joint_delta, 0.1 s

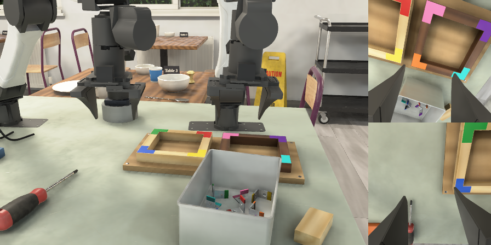R joints 57 41 53 86 93 52, 267 60 900, 4 -3 -100, -8 100 -3, 75. L joints -4 0 106 74 88 -5, 288 314 914, 0 -3 -100, 2 100 -3, 75. Camera 966 257 1133, -94 -7 -34, -7 100 -1

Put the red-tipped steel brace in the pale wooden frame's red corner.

hold
